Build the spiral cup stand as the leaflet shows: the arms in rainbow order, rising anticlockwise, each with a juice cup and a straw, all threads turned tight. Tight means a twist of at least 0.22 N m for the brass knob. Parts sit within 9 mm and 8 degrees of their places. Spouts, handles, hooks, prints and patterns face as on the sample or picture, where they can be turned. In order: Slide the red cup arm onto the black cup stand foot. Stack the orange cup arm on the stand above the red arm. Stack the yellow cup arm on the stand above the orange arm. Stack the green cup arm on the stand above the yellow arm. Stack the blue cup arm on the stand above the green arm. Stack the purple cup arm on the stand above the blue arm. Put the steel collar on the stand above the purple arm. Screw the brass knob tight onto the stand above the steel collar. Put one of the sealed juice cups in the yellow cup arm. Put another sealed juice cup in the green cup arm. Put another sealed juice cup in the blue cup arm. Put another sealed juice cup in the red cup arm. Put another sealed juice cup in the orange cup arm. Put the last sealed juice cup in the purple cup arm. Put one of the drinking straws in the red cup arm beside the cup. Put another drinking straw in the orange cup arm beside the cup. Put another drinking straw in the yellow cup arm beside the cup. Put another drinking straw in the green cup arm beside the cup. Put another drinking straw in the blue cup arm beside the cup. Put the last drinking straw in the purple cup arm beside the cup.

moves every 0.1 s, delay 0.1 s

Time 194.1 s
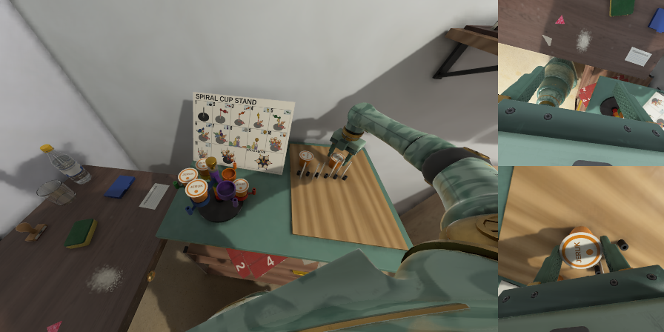C548 R598631376500600500559500419060e607565305 L382561268500600500511500599110e366531203

R500499499500500500496
hold
hold
R500488500
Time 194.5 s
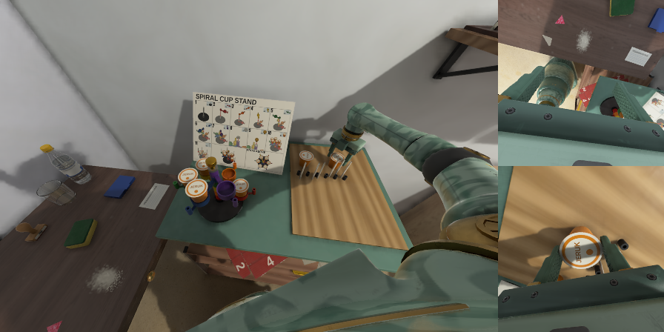C548 R598631376500600500559500419060e607565305 L382561268500600500511500599110e366531203

R500475500
R497459499500501500500
R491448498
R480444496500502500500
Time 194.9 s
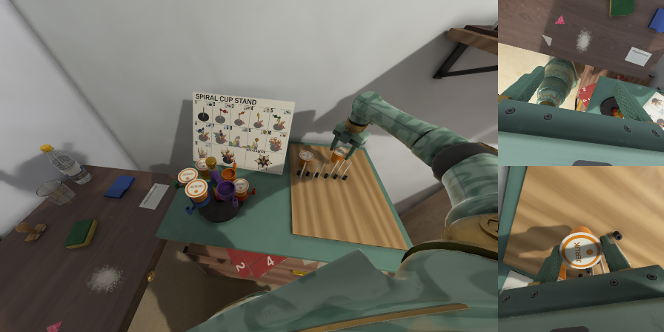C548 R596619376500600500558501419060e609562304 L382561268500600500511500599110e366531203

R469449493500503500500
R457461490499504500500
R447474489499505501500
R440487488499505501500
